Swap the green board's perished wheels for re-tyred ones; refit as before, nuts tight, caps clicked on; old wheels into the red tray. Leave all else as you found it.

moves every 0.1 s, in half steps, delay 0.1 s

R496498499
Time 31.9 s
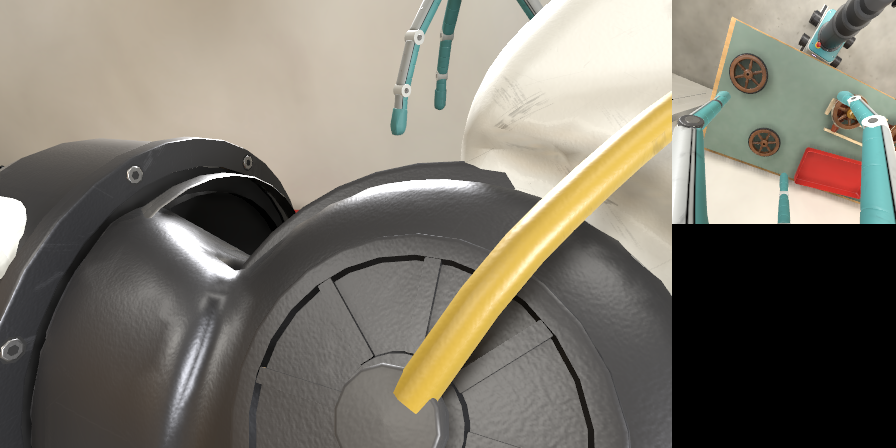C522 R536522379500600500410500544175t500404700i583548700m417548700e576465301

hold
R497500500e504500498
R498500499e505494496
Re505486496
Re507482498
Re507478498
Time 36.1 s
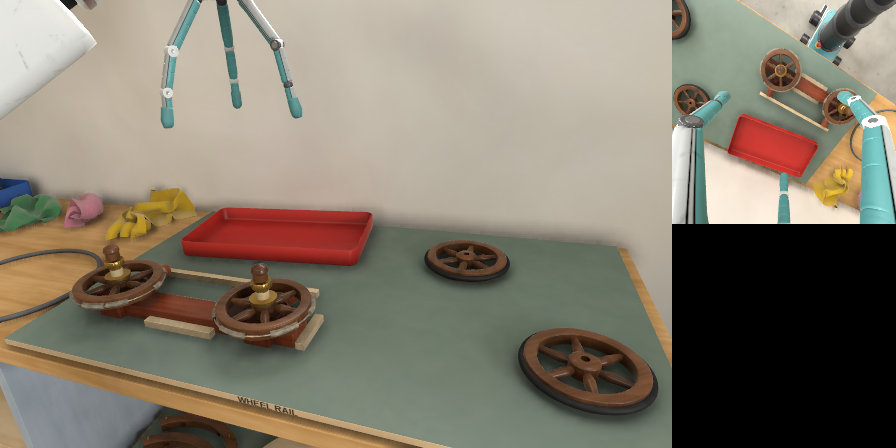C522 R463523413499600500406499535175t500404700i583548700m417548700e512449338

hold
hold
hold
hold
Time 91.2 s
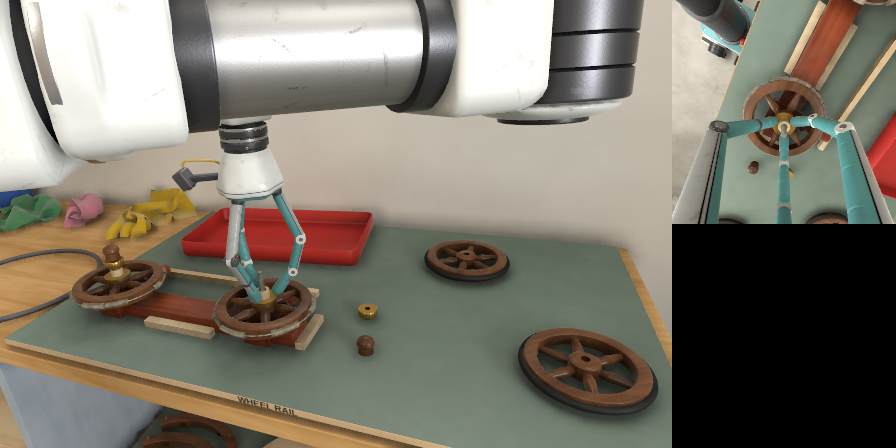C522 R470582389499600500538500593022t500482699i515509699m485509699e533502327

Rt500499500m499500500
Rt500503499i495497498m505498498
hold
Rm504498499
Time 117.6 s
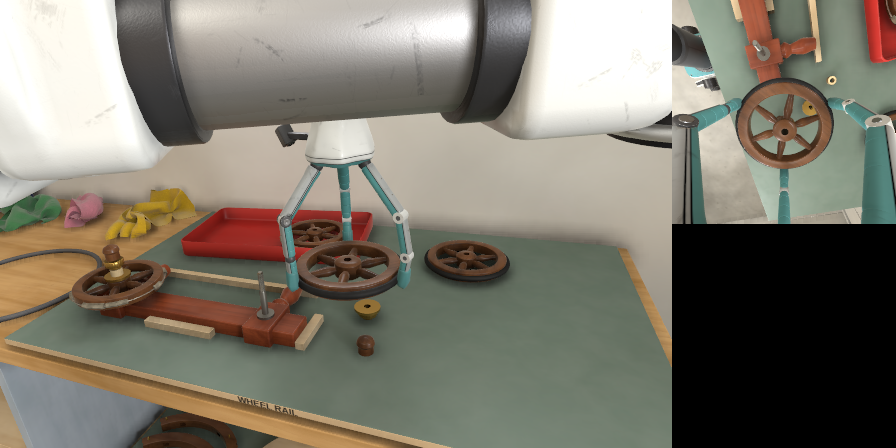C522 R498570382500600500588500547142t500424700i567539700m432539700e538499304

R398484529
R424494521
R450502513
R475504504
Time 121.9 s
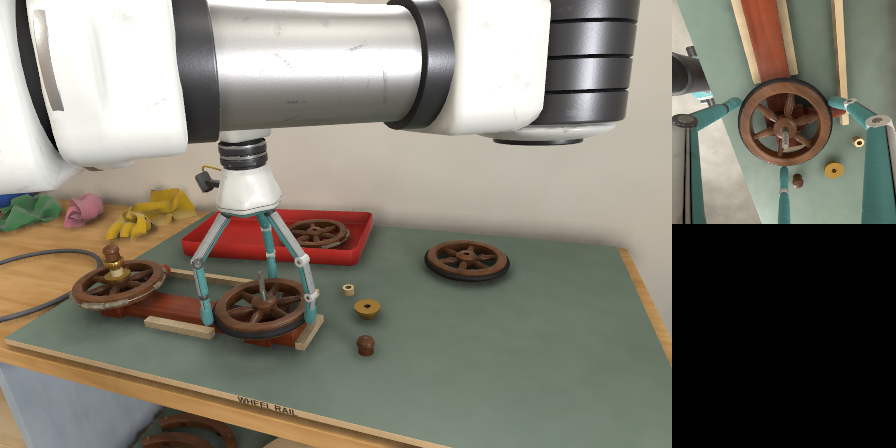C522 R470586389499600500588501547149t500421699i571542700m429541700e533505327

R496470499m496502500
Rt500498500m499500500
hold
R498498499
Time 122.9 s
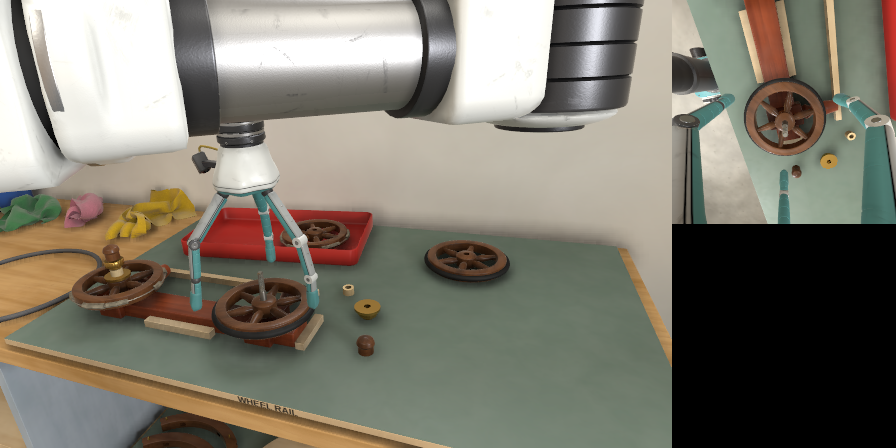C522 R469580389499600500588501547163t500412699i576544700m424544700e533503327

R501448498t500512500i490495500m510494500
R529450504t500512500i490495500m510494500
R562458511t500512500i490494500m510494500
R598476516t500512500i490494500m510494500e515490439
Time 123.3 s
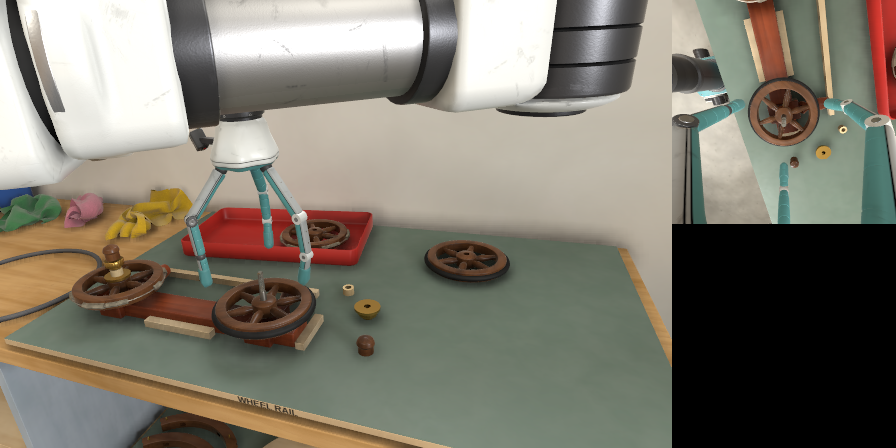C522 R471571389499600500588500547130t500429699i563537700m438536700e534500326

R622494521t500512500i490494500m510494500e515498436
R630516522t500512500i490494500m510494500e512504444
R626538522t500512500i490494500m510494500e508514456
R603560519t500512500i490494500m510494500
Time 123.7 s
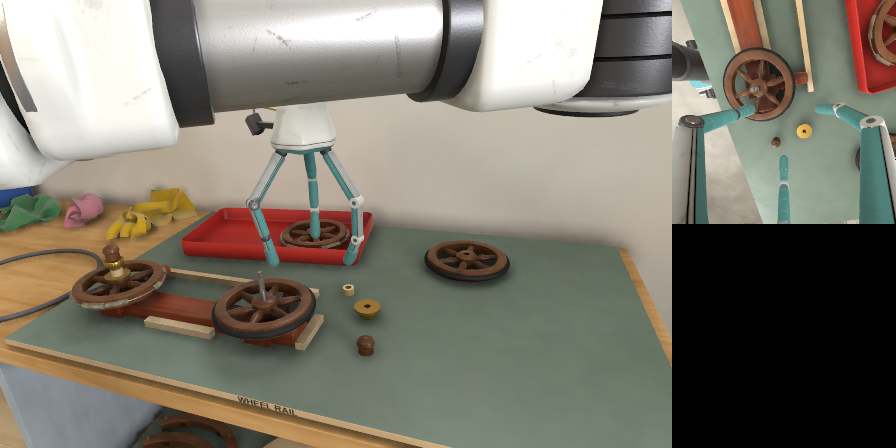C522 R492570393499600500588501547099t500446699i550529700m451528700e536499316

R573578512t500512500i490494500m511494500
R536580505t500512500i490494500m511494500
R513566502t500510500i490494500m511494500
R500546500t500505500i491495500m505498500
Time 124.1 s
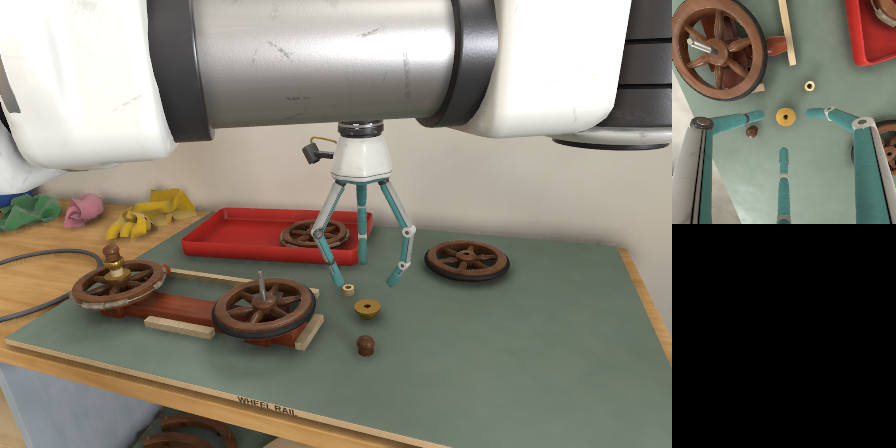C522 R507583396499600500588501547069t500461699i537521700m464520700e537503312

R496530499t500503500i495497500m504498500
R496514499t500503499i497499499m503498499
R496504499t500509498i491495497m511493497
Rt500499500i499500500m501499500
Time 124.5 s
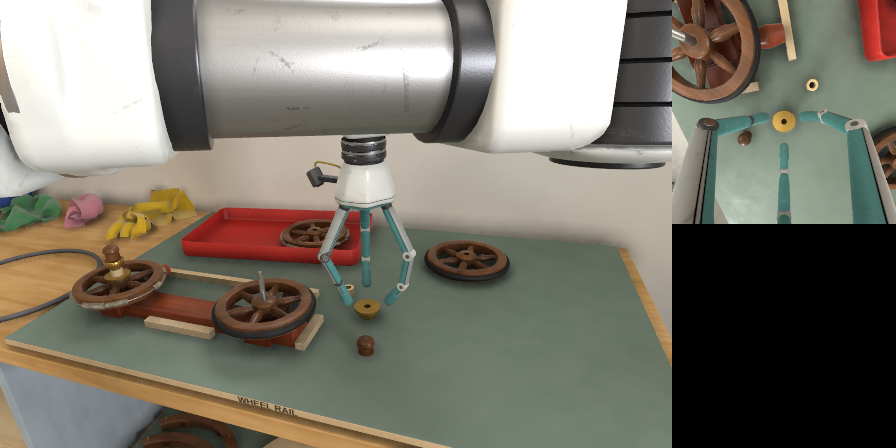C522 R508590396499600500588501547053t500468699i529517700m471517699e537506313

Rt500497501
hold
hold
hold
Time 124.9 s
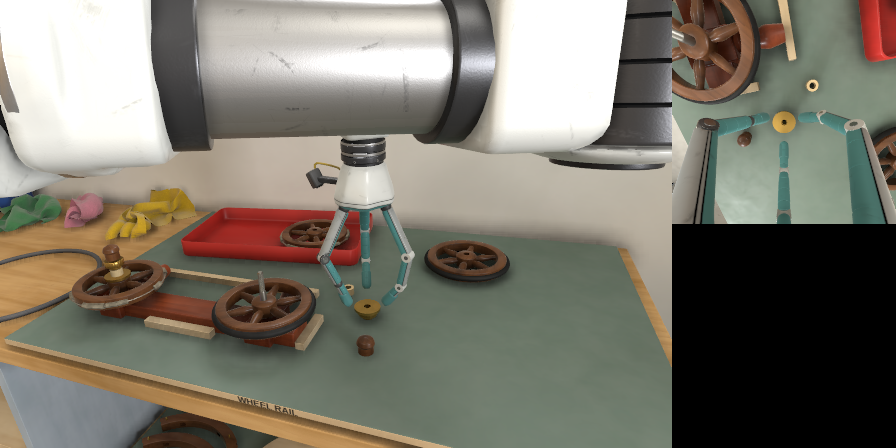C522 R507590396499600500588500547051t500468699i528516699m473516699e537506313

R498510499
R498522499
R498528499
R498524499
hold
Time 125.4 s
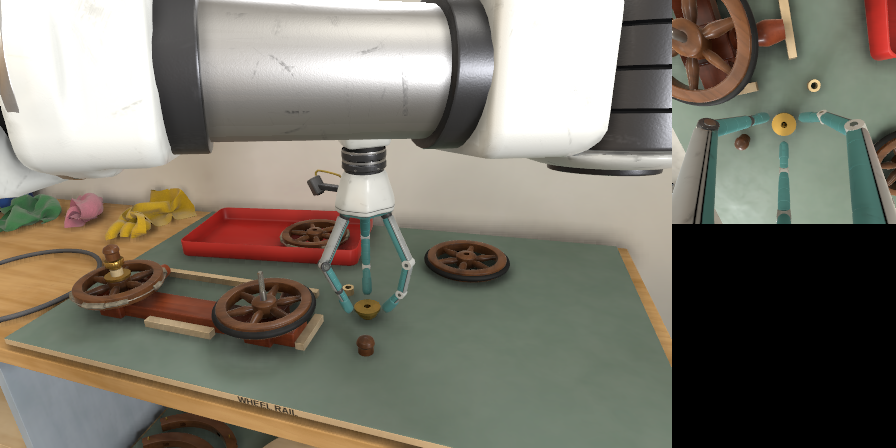C522 R508593396499600500588501547051t500468699i528516699m473516699e536507313

R497504498
hold
hold
Rt500505500i495497500m505497500
Rt500511500i490494500m510495500
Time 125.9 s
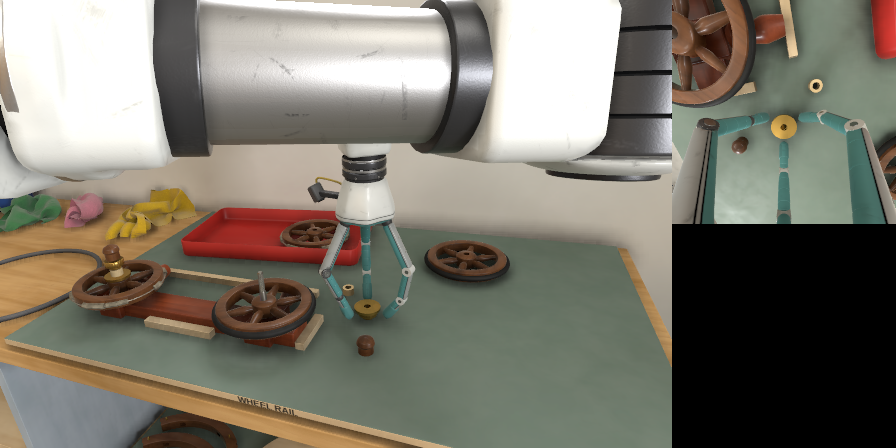C522 R508595396499600500588500547051t500468699i528516699m473516699e536508313

Rt500503499i496497499m504498499
Rt500508498i490494497m510494497
Rt500510497i488493496m512493496
Rt500510498
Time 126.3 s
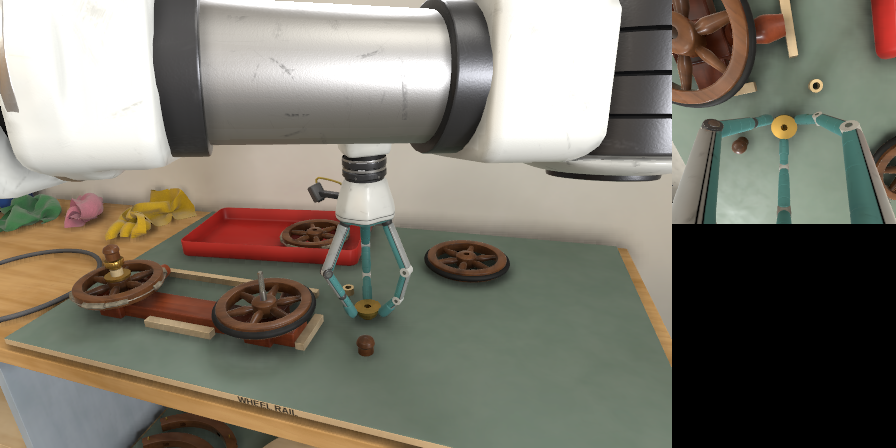C522 R508595396499600500588500547036t500475699i521512699m480512698e536508313

R497492500
R497484500i488493497
R488464496m511495497
R472436491
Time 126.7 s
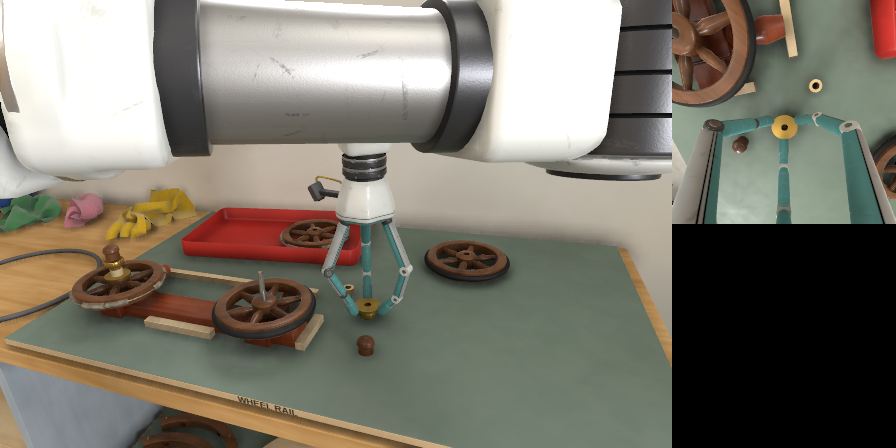C522 R508595396499600500588501547033t500477698i520512699m481511698e536507313

R449416485e502470497
R427412478
R409420472
R398428469
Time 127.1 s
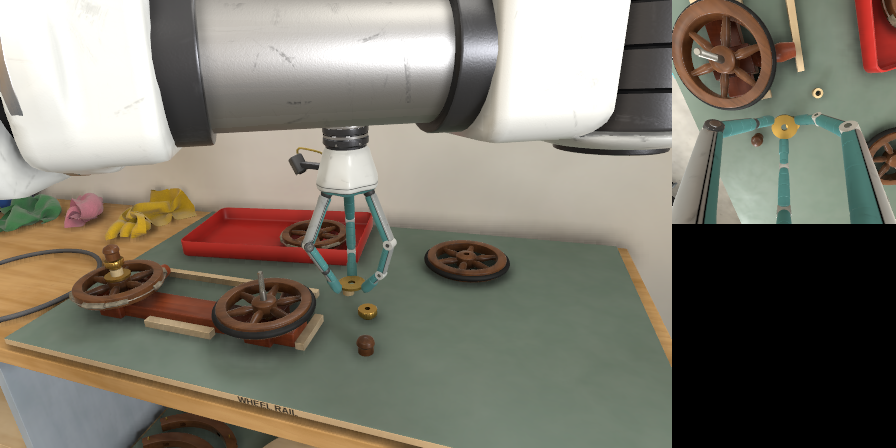C522 R500582394500600501588500547033t500477698i520512699m481511698e537503313

R397440471
R403454473
R421472476
R443488483i488492496m511496497
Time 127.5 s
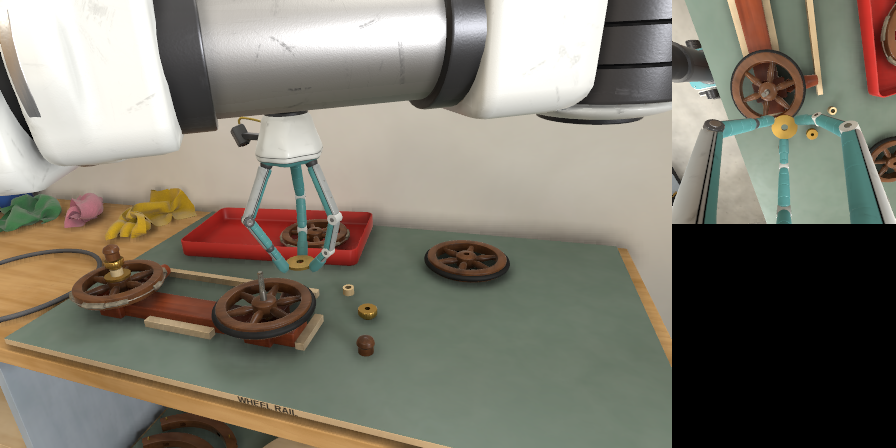C522 R482571388500600501588500547033t500477698i520512699m481511698e536500318

R467498488
R485502494
hold
hold
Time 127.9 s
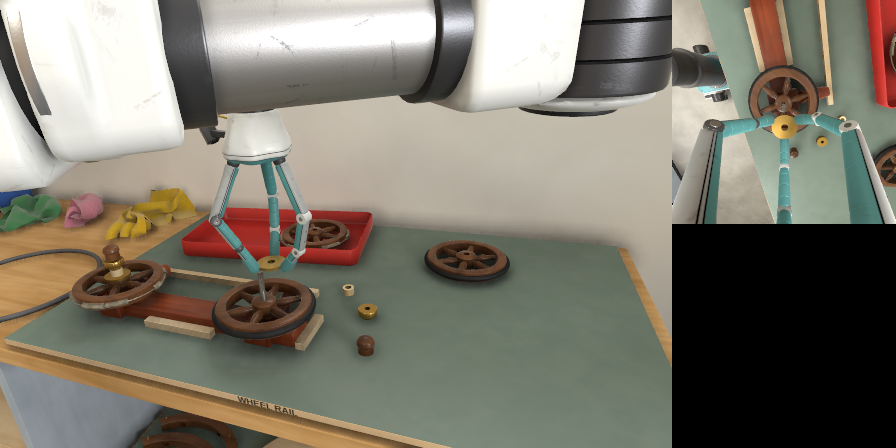C522 R475570386500600500588500547033t500477698i521512699m481512698e535499321

hold
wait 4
Ri487494496
hold
hold
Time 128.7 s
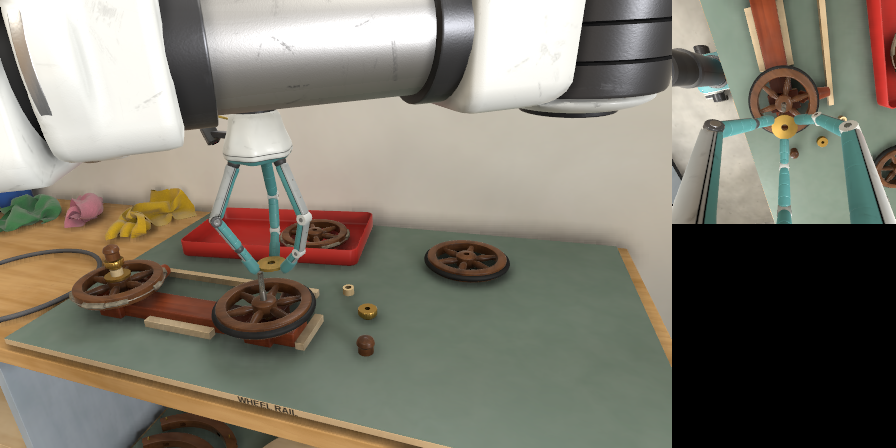C522 R475570386499600500588501547033t500477698i521512699m481512698e535500321

R485498504
R474500511
R469506514
R472516514
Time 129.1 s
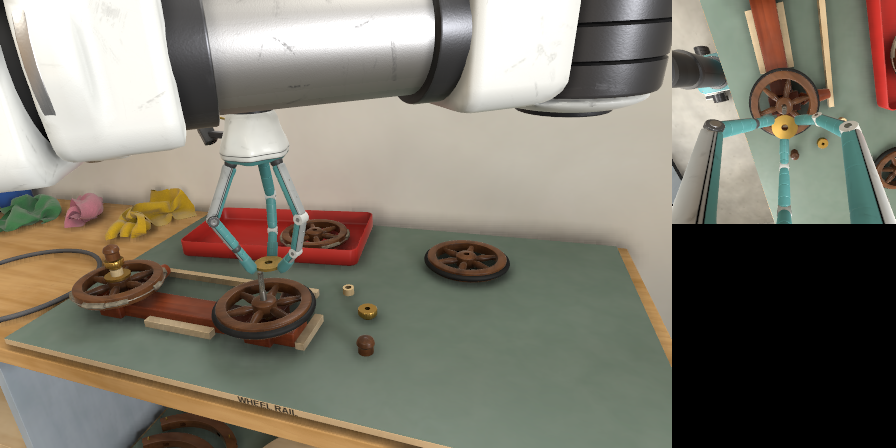C522 R473570387499600500588501547033t500477698i520512699m481512698e534500323

R482526507
R490532503
R496534499
R497536498e500510493
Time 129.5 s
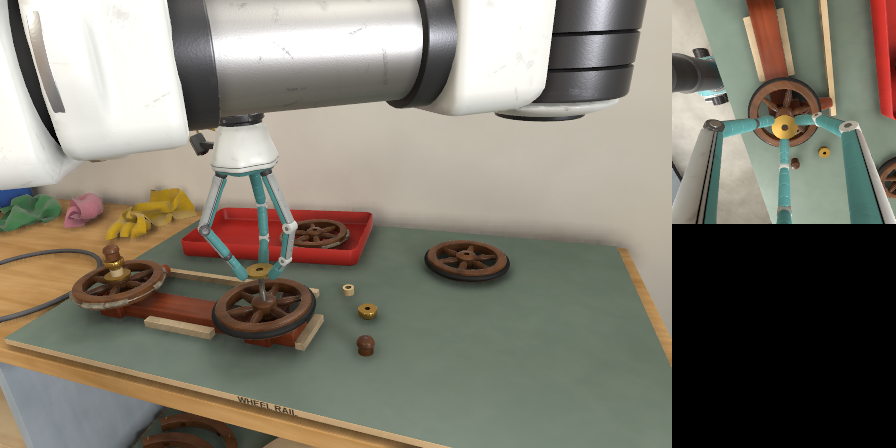C522 R470575389499600500588500547033t500477698i520512699m481512698e533502327

R497536498e502506494
R497534498e502508494
R498528499t500507499i488493496m512496498e502512494
R497520500e500514493
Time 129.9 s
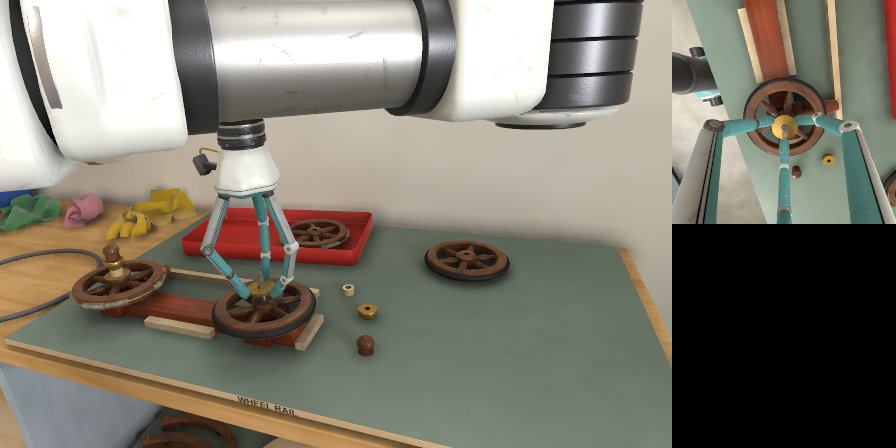C522 R470582388500600500588500547033t500477698i520513699m481512698e533503327

R497512498e500510493
Re500506493
hold
hold
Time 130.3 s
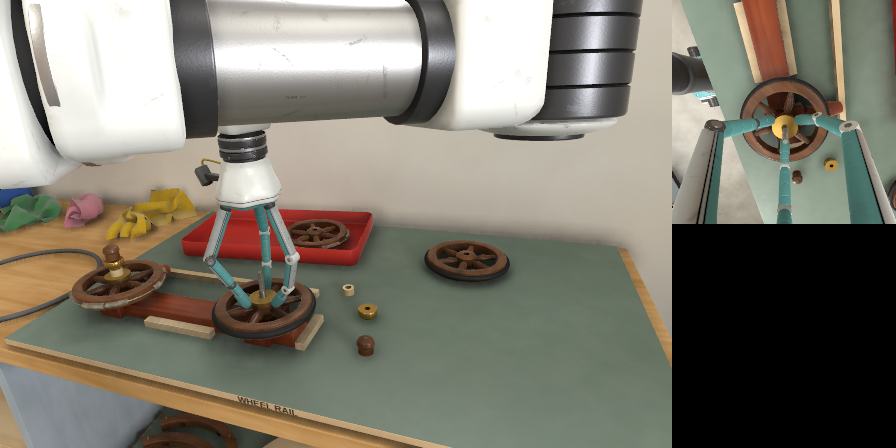C522 R470585388499600500588501547033t500478699i521512699m481512699e533505327

hold
R497498500500502500500t500505498i490495497m509496497
R497498500500504500500t500502499i497498499m503499499
Rt500499500i501500500m499500500
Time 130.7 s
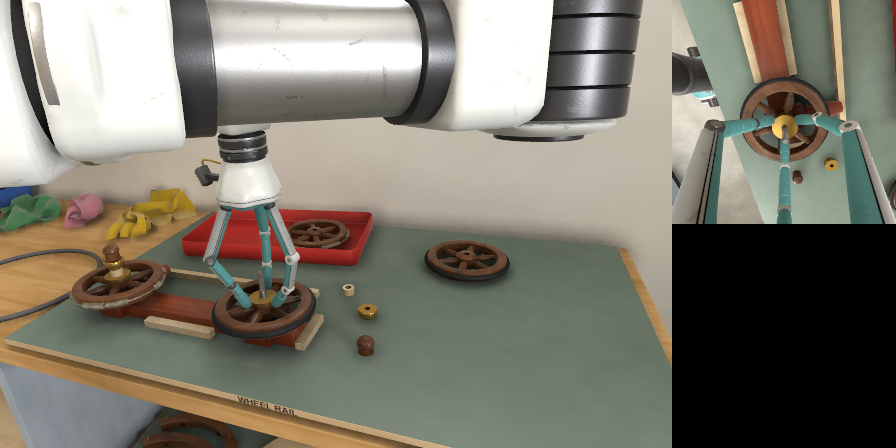C522 R470585389499600500589501546033t500477699i521513699m481512699e533505327

R498494499t500499500i501501500m499501500
R498476499t500498500i501501500m499501500
R497454498t500498500i502501500m498501500
R496432499t500495500i504502500m494503500
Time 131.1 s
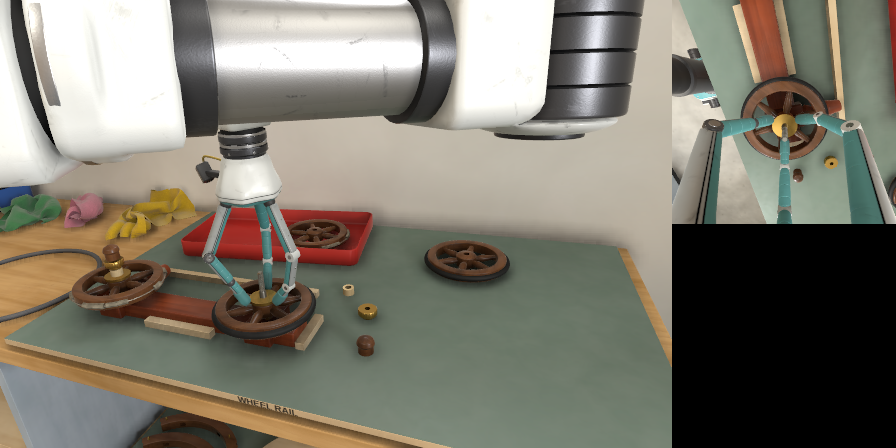C522 R470583389499600500589501546037t500475699i522514699m479513699e533505327

R499424502t500495500
R513436512t500496501m496501500
R531454526
R554484545
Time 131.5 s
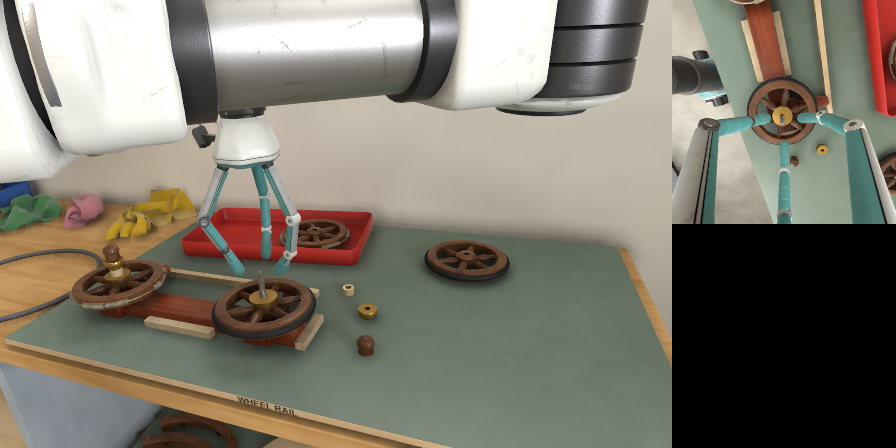C522 R471571390499600500589500546048t500470699i526516699m474516699e533500327

R573510559e502500494
R583532569
R583544569
R580556567
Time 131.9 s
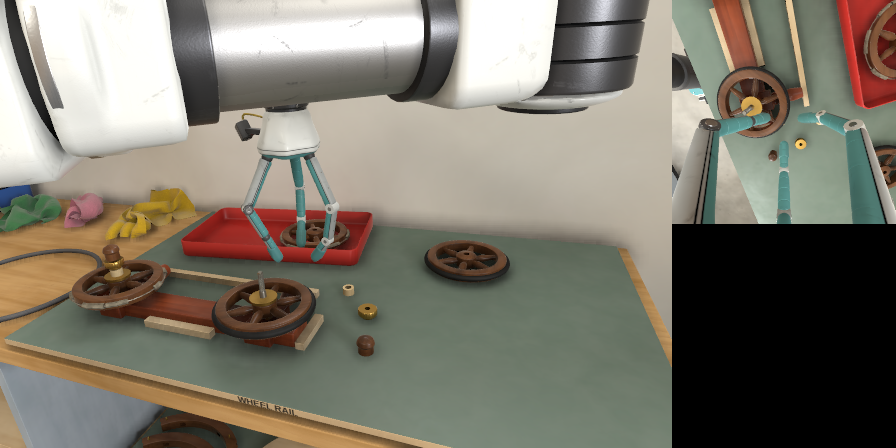C522 R485573401499600500589501545048t500469700i526516699m474515699e533500327

R575564561
R562566551
R549564539
R528552523
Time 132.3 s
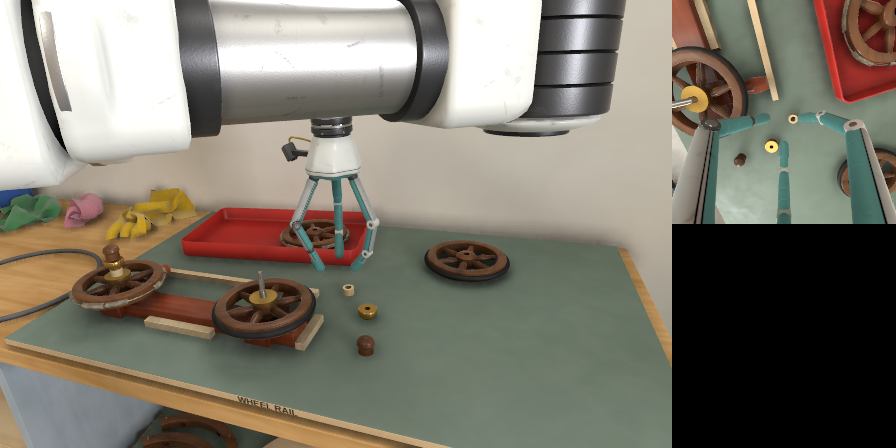C522 R498585412499600499589501546048t500469700i526516699m474515699e532504330

R512538511
R503520502
R500506500501502498500
hold
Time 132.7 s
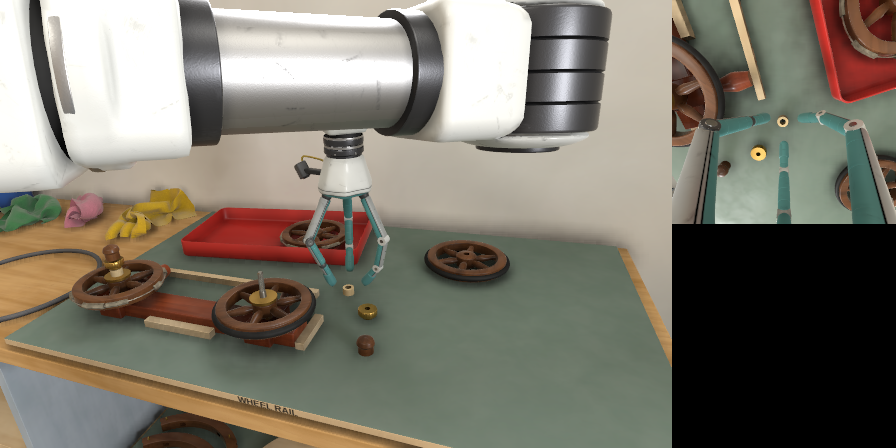C522 R501592414499600500589501546048t500469700i526516699m474515699e531508331

hold
hold
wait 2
R494506498t500506500i496497500m504497500
R491516496
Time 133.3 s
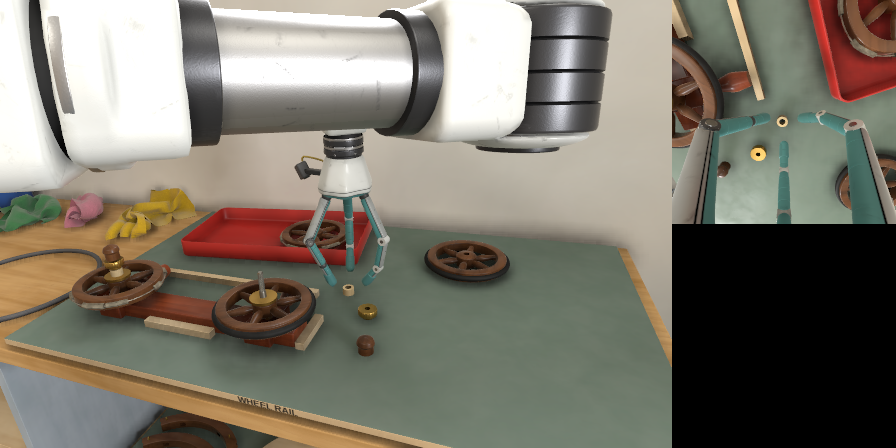C522 R501592415500600500589500545048t500470700i526516699m474515699e531508331

R492526494m504498500
R495526496t500503499i497498499m503498499
R497518498t500507498i492495498m509495498
Rt500499500i499500500m501500500
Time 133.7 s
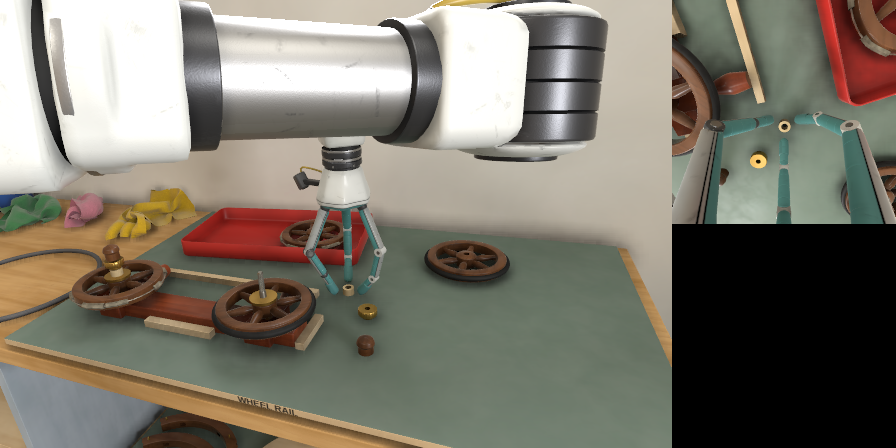C522 R500597414499600500589501545035t500477699i521512699m479512699e531510332

Rt500498501
Rt500496501
hold
Rt500503500i499499500m502499500
Rt500509500i494496500m507496500
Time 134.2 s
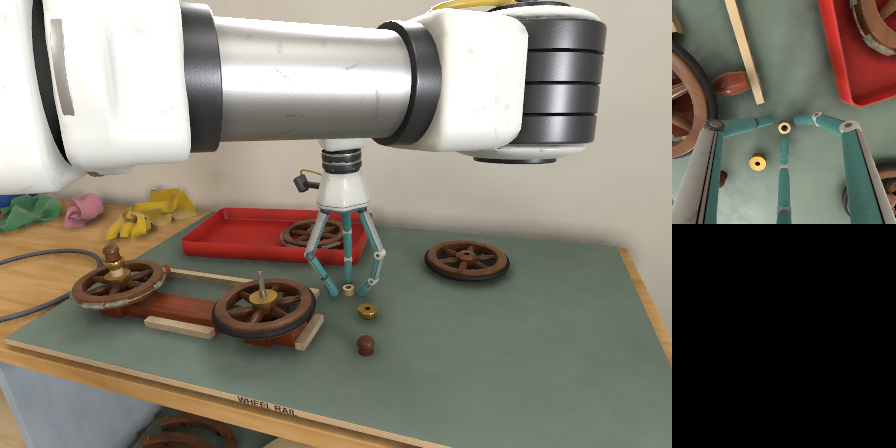C522 R500597414500600500589500545035t500476699i521512699m479512699e531510332

Rt500511500i491494500m509494500
Rt500501500i499499500m502499500
Rt500506498i493496498m507496498
Rt500503500i497499500m502499500
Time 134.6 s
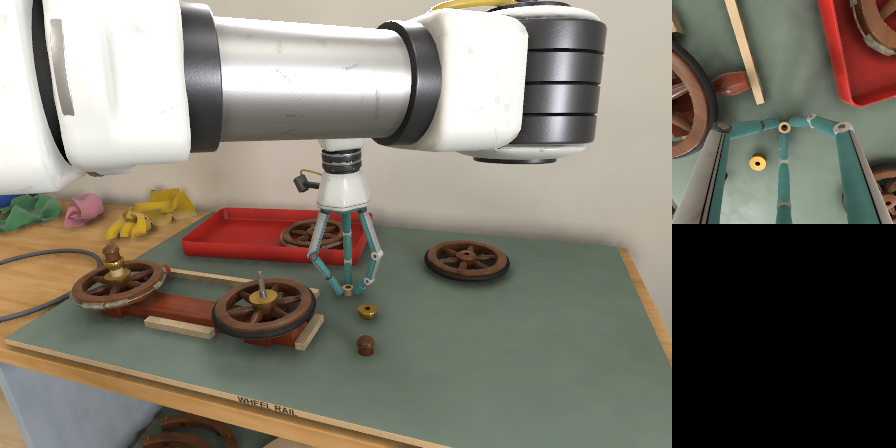C522 R500597414499600500589500545020t500483699i515508699m486508699e531510332

Rt500503499i497498499m503498499
Rt500505499i493496498m507496498
R498496499t500508497i490494496m511494496
R498492499
R497482498i489494496
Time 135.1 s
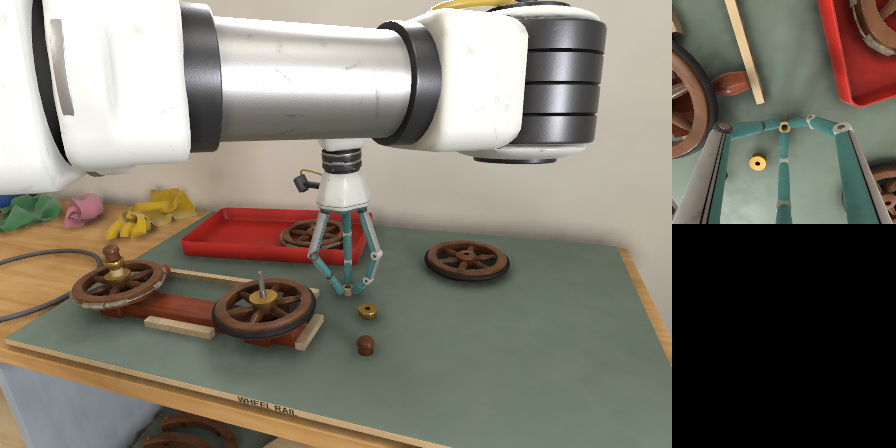C522 R500597414499600500589500545014t500487699i512507698m489506699e531510332

R487458490
R474434481t500507498i489493496m510495496e507470488
R456420465
R439418452
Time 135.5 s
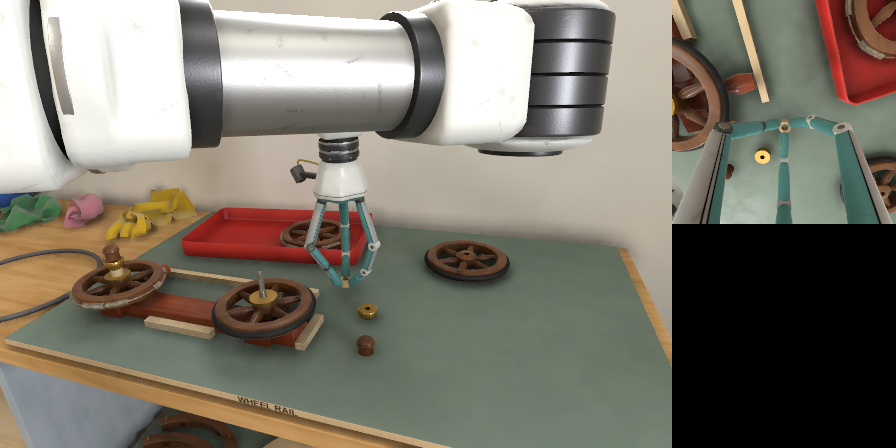C522 R499591413500600500589500545013t500488698i512507698m489506698e532507330

R429424442
R425428439
R421436439
R421444436
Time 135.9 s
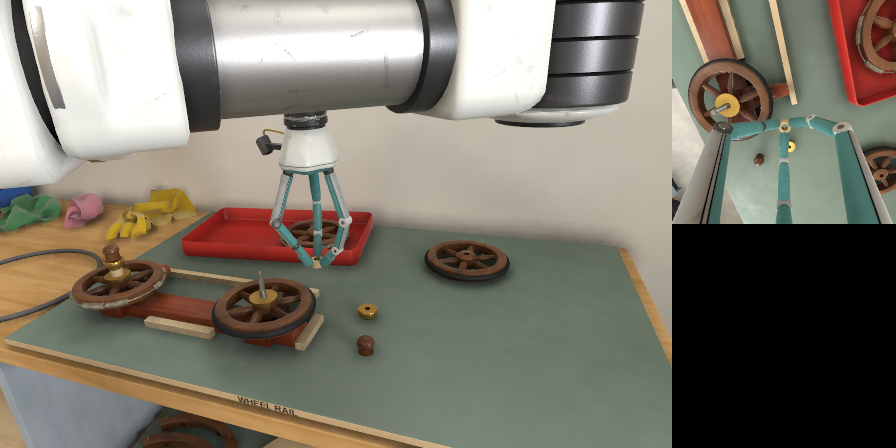C522 R487577403500600501589500545013t500487699i512507698m489506698e533502327

R425454439
R434464448
R450482460
R466496475
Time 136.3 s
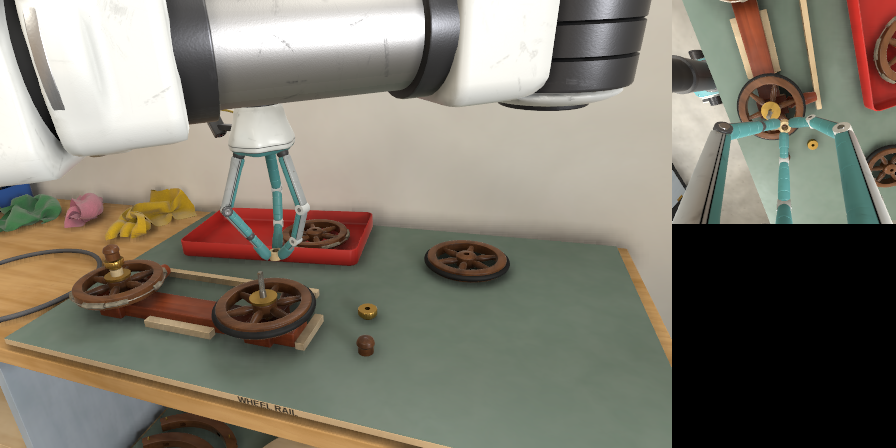C522 R474568392500600501589500545013t500487699i512507698m489506698e533499326

R482500487
hold
hold
hold
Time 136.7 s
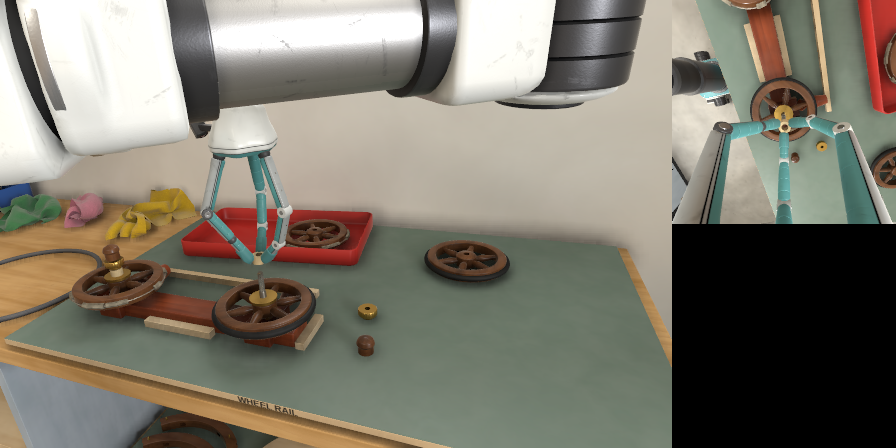C522 R470568389500600500589500545013t500487699i512507698m489506698e533499327

hold
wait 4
R495508496e503500492
R494518495e503504492
R495530496e503512492
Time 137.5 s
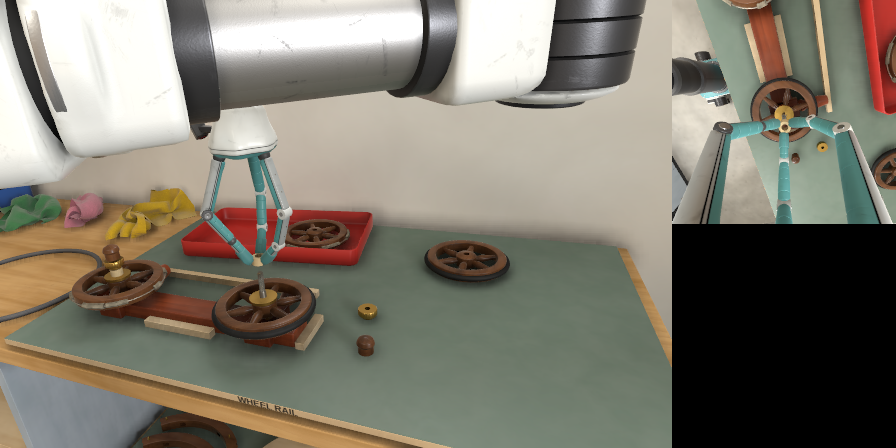C522 R470569389499600500589500545013t500487699i512507698m489506698e533499327

R497538498m510496497e502516491
R497546498e502520491
R497544500e502514494
R498540499e502514494
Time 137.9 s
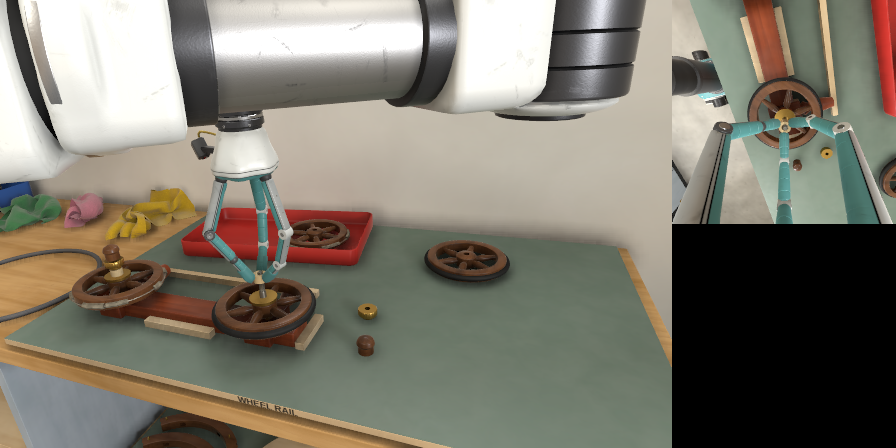C522 R470576388499600500589501545013t500488698i513507698m490507699e533501327

R497530500e502514494
R497516498
hold
hold
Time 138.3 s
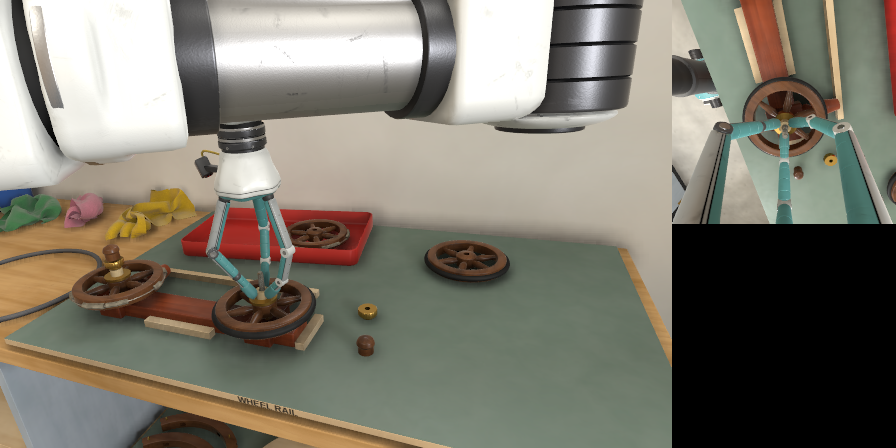C522 R470582388500600500589500545013t500488698i513507698m490507699e533503327

hold
R497498500500502500500t500503499i494497498m505498498
R497498500500504500500t500501500i500500501m500500501
Rt500499500i501500500m499500500
R497496498t500498500i501501500m499501500
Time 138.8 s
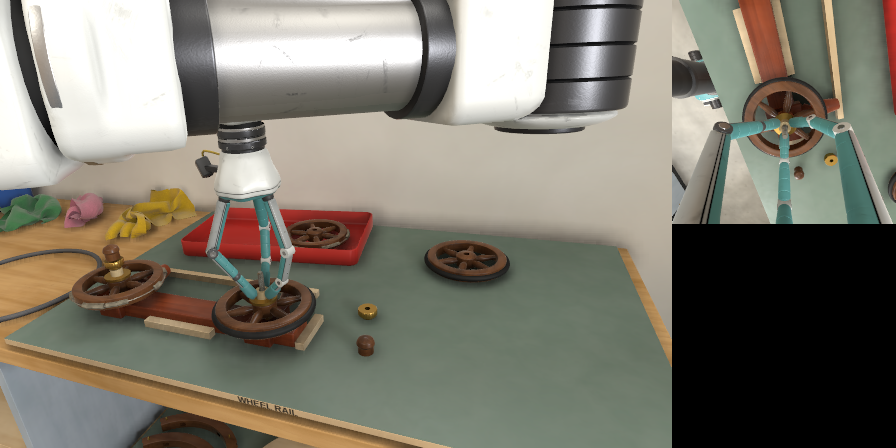C522 R470582389499600500590501543015t500487699i514508699m488507699e533504327

R497484498t500498500i502501499m498501499
R497466498t500497500i502501500
R497446500t500491500i508504500m492505500
R502438501t500488501i509505501m489506501
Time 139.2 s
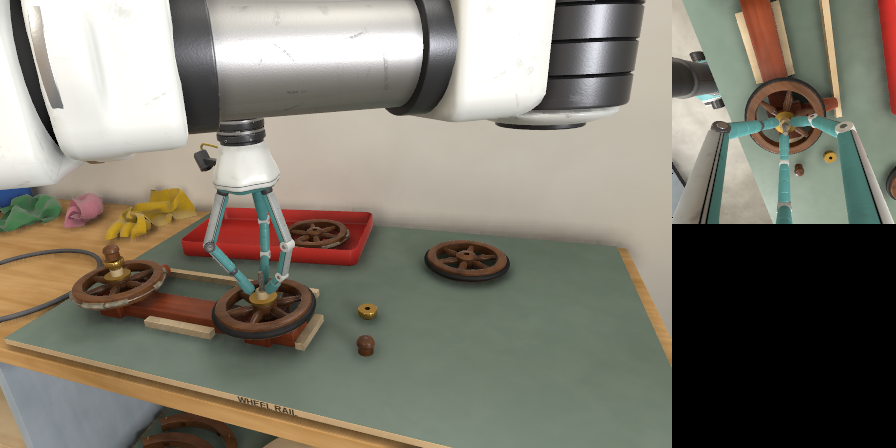C522 R470578388499600500590501543021t500484699i516509699m486508698e533503327

R522446504500498500500
R550464507500494500500t500495500
R584494515500492500500t500498500i501501500
R607524520500490500500m499500500
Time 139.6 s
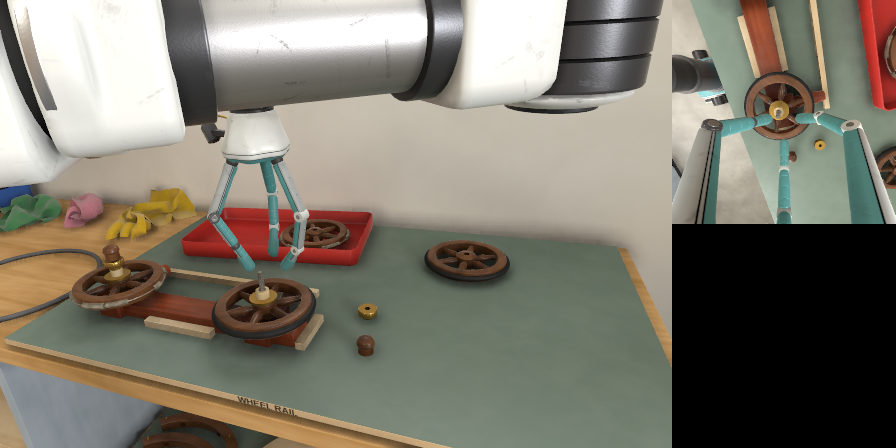C522 R475570390499600500589501545042t500472699i524513699m476514699e534500324

R619550521498488499500
R617564520501488498500
R604570518501490498500e506514465
R585572516501490498500
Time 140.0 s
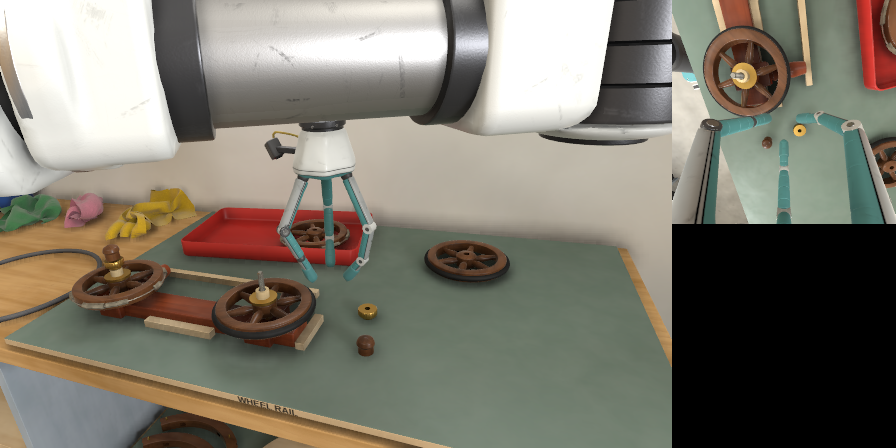C522 R497579394499600500586501551043t500472700i524514699m476514699e536503315

R556560509
R529546504501494498500
R509524502
hold
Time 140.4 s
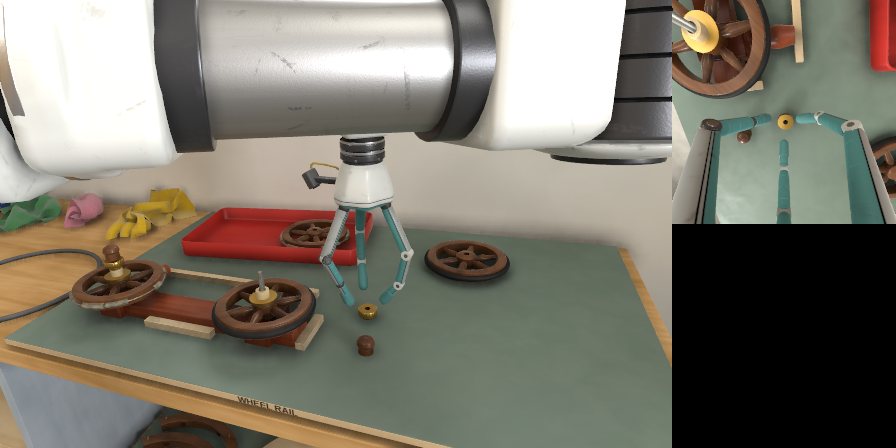C522 R507590396499600500583501555043t500472700i524514699m476514699e537505313

R497500500
hold
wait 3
R497512498
R497526498
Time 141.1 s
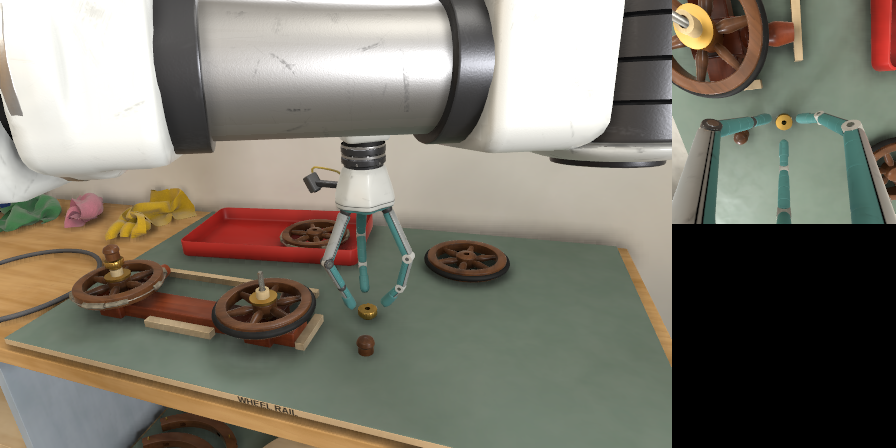C522 R507591396499600500583500555043t500472700i524514699m476514699e537506313

R497532498
R498526499
R498516499
hold
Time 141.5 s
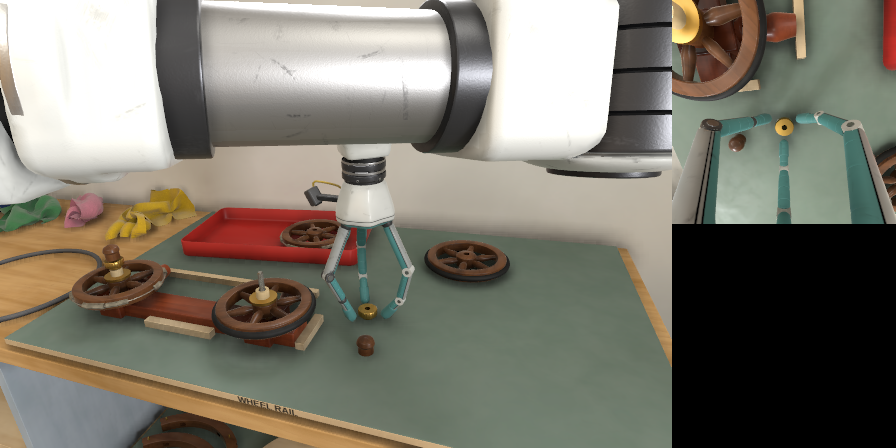C522 R507597396499600500583501555043t500472700i524514699m476514699e536507313

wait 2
Rt500503500i498499500m502499500
Rt500508500i493496500m507496500
Rt500512500i490494500m510494500
Rt500504499i494497499m506497499
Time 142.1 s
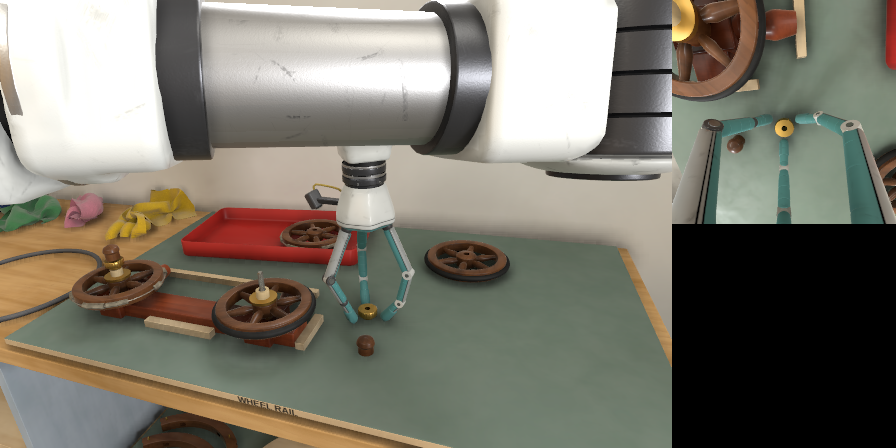C522 R508597396499600500583501555037t500475700i522513699m478513699e536508313

Rt500501500i499500500m501500500
Rt500505498i494497498m505497498
Rt500511497i488493496m512493496
Rt500515495i482489493m518489493
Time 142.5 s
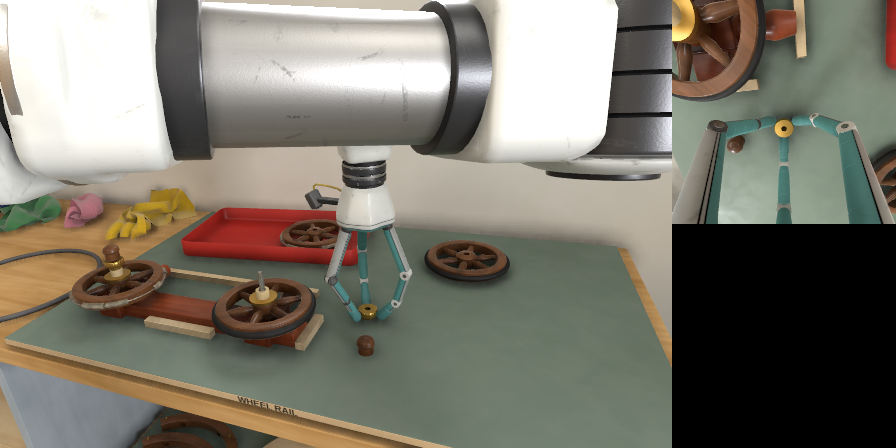C522 R508597396499600500583501555027t500480699i517510699m483510699e536508313

Rt500514496
R498492499i483489494
R494480498500496500500
R480452497500472500500
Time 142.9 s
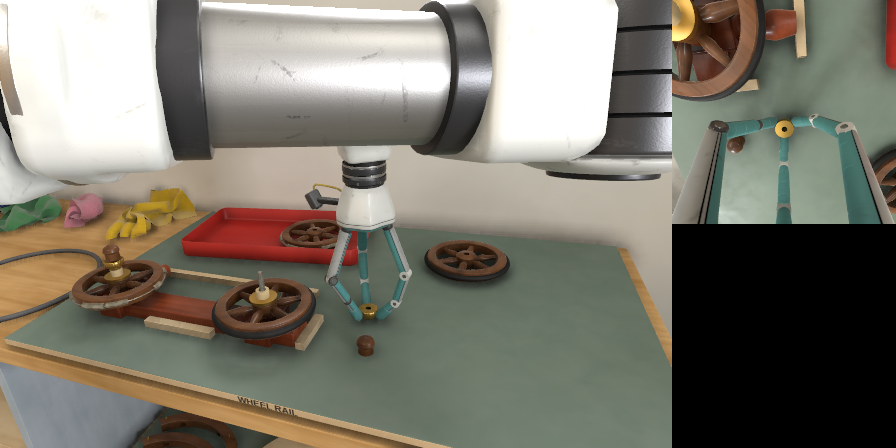C522 R508597396499600500583501555024t500482699i516510699m484509699e536508313

R461426496500442500500
R436408492501418498500
R416406489500406500500
R400412487498402499500e496472529
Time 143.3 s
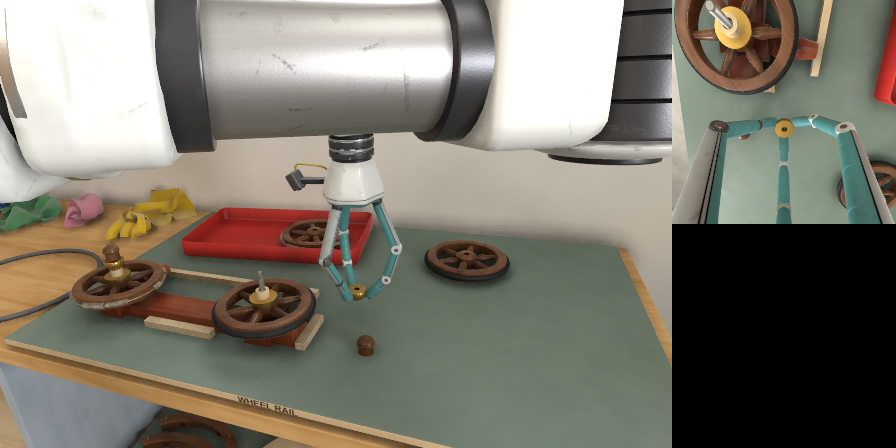C522 R502586395499600501563500578024t500482699i516510699m484509699e536505314

R394420488498402499500e492472541
R394434488498408499500i484488494m518491494e490474547
R402450487498420499500
R426470489499440502500
